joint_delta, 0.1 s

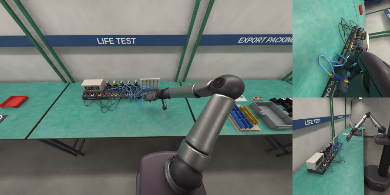R joints 35 50 43 103 -136 -20 26, 594 105 120, 55 6 -83, -6 100 3, 1, tips 18 35 106, 20 57 107, 7 45 62, -10 43 55, -22 42 50. Torso joints 698. Base. Camera 21 151 783, 67 -2 -74, -3 -100 0

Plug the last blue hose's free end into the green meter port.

R592612572441461510353499t501509495i501489493m500500500r500500500l501500499 B500500500
